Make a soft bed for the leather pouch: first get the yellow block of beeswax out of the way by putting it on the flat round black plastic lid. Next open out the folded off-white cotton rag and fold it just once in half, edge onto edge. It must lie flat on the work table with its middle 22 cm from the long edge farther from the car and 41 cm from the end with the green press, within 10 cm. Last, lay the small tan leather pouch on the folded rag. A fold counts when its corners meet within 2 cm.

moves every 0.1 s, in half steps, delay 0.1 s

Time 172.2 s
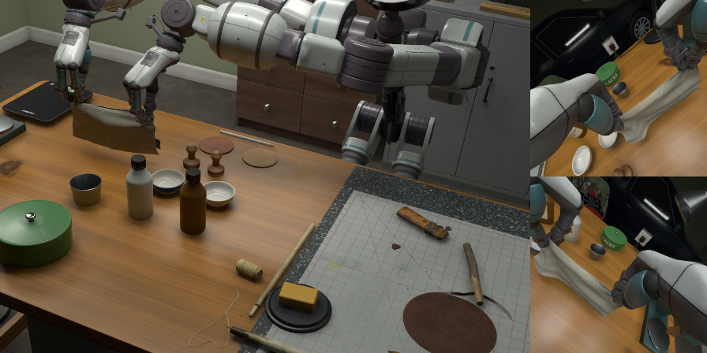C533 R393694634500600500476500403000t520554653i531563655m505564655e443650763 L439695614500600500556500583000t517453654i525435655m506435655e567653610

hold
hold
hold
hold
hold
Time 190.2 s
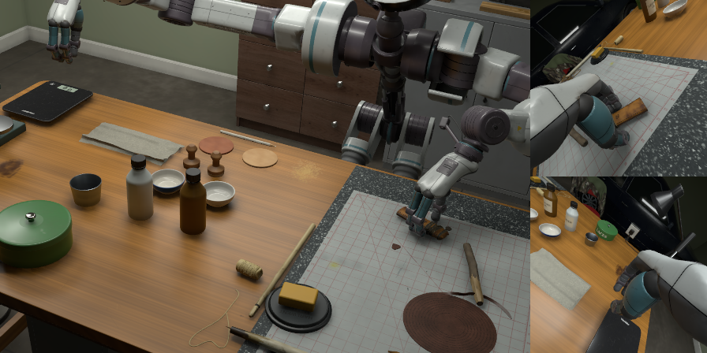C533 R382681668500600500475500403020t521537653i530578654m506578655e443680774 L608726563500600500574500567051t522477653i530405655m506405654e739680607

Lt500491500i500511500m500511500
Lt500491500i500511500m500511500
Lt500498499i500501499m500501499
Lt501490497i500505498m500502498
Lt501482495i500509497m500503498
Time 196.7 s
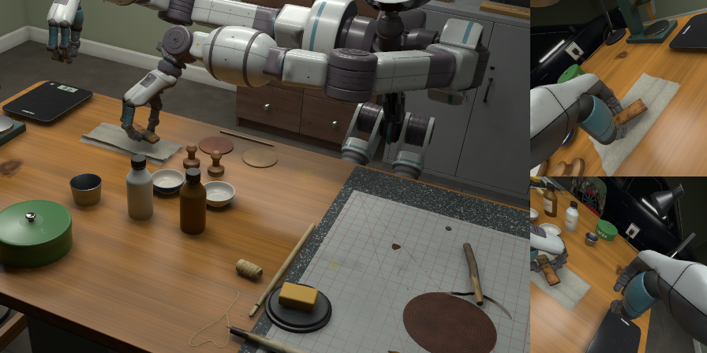C533 R382681668500600500475500403020t521537653i530578654m506578655e443680774 L433722641500600500574500567026t521465653i529419654m505418654e561662614

L500520500e498520498
hold
hold
hold
Lt502482495m501507498
Lt501488497i500507498m501503499
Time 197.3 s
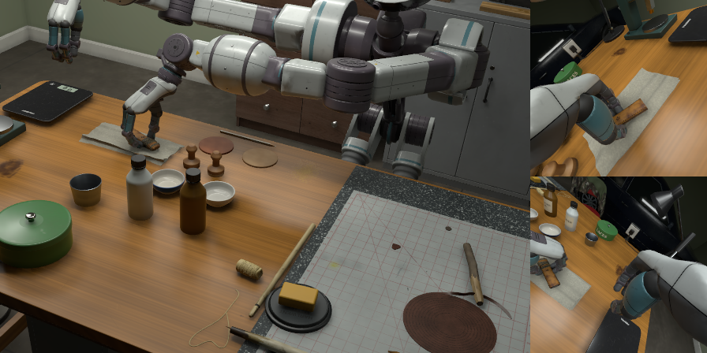C533 R382681668500600500475500403020t521537653i530578654m506578655e443680774 L433726641500600500574500567026t521465653i529419654m505418654e560668613

Lt501501500i501497500m500495500
Lt500510501i501490501m500491501
Lt500512501i500490501m500491501
Lt500511500i500492500m500494500
Lt500504500i500497500
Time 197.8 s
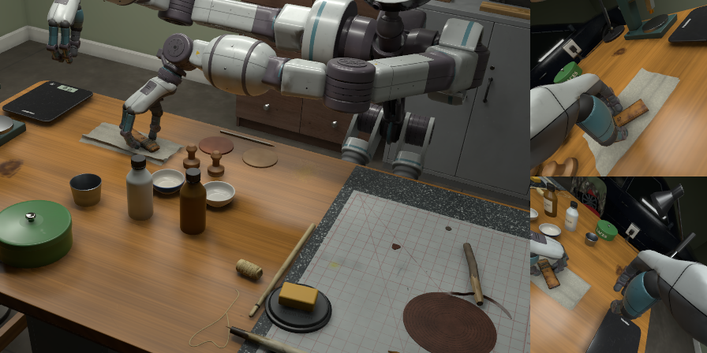C533 R382681668500600500475500403020t521537653i530578654m506578655e443680774 L433726641500600500574500567042t521472653i530410655m506410655e560667613

hold
Li500501500
hold
hold
L502478500
L502452500
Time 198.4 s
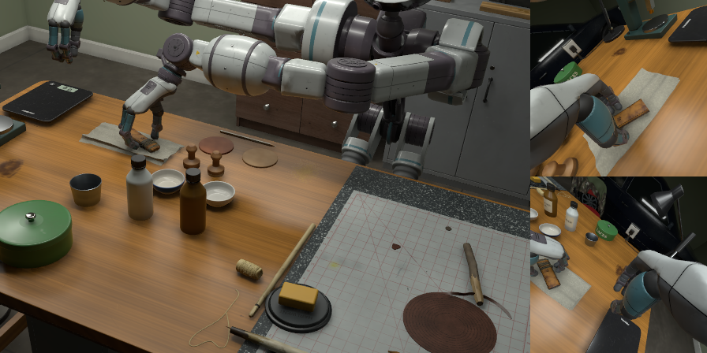C533 R382681668500600500475500403020t521537653i530578654m506578655e443680774 L433726641500600500574500567049t521477653i530408655m506407654e560667613

L502424500
L504406502e503452508
L514396499e512436503
L530396495e528410497
L552404493e546412481
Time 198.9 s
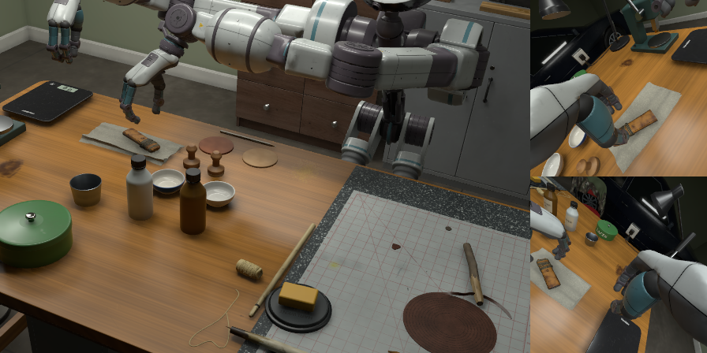C533 R382681668500600500475500403020t521537653i530578654m506578655e443680774 L435704641500600500574500567049t521477653i530408655m506407654e562657614

L572414492e559428468
L586426491m500501500e569422467
L589436489e577424466
L587442489e573444466
L579448490e565466467
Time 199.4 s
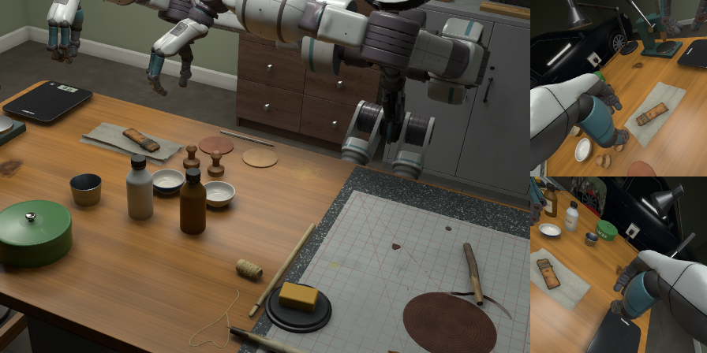C533 R382681668500600500475500403020t521537653i530578654m506578655e443680774 L455684639499600500574501567048t521477653i530408655m506408654e578636607

L561460492e550478475
L542472494e535484484
L522488498
hold
hold
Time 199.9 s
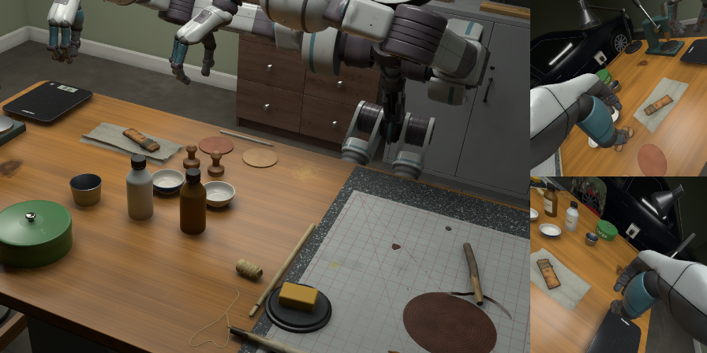C533 R382681668500600500475500403020t521537653i530578654m506578655e443680774 L467676637500600500574500567048t521477653i530408655m506408654e590630601

hold
hold
L500500500
hold
hold
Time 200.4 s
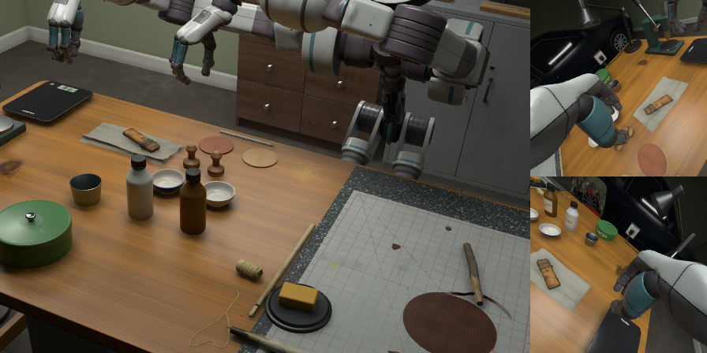C533 R382681668500600500475500403020t521537653i530578654m506578655e443680774 L467676637500600500574500567048t521477653i530408655m506408654e590630601

hold
hold
hold
hold
hold
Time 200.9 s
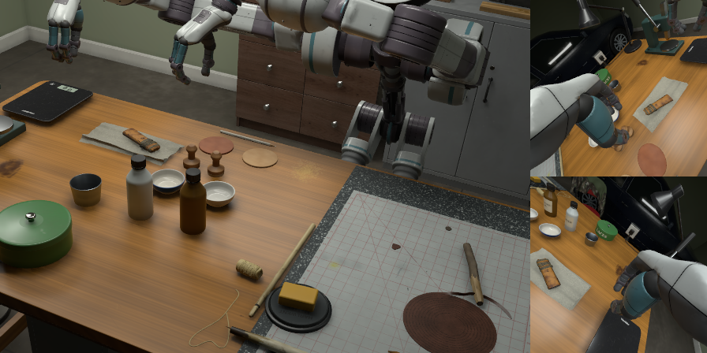C533 R382681668500600500475500403020t521537653i530578654m506578655e443680774 L467676637500600500574500567048t521477653i530408655m506408654e590630601

done
